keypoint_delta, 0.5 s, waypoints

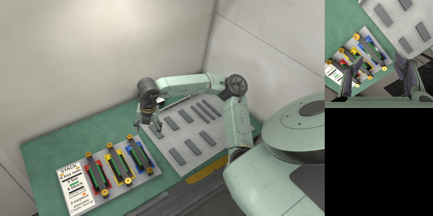R -30 831 634, -1 100 0, 99 1 -14, 80. Base. Camera 1021, 3 73 68, 100 -4 0

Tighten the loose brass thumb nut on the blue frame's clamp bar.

R506495496502501495503499504 B500500500
